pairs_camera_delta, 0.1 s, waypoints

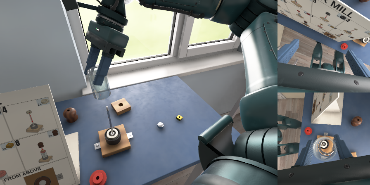R -115 -44 345, -40 86 31, -61 -50 61, 48. L -322 37 204, 0 77 64, 82 -36 44, 110. Base. Head -35 40. Camera 467, 0 -77 -64

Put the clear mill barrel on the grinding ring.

R: position x=+10 y=+20 z=-11 rotation rx=-0.3 ry=-0.1 rz=-0.1 grip=-9 | L: position x=+0 y=+0 z=+0 | head pan=+0.4 tilt=+0.0
